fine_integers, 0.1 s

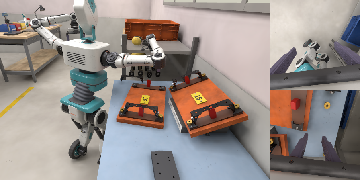R 370 -463 1016, 11 -31 -94, 94 35 -1, 46. L 270 331 1110, 0 0 -100, 87 -50 0, 128. Base. Camera -860 -864 1497, 79 39 -47, 46 -88 4
37041,-46348,101646,16255,23463,-2880,4605,26999,33061,110958,27214,15686,23,12800,0,0,0

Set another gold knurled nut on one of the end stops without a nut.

40406,-50435,100848,15384,23703,-2883,4605,26995,33054,110961,27223,15692,21,12800,-2,3,2
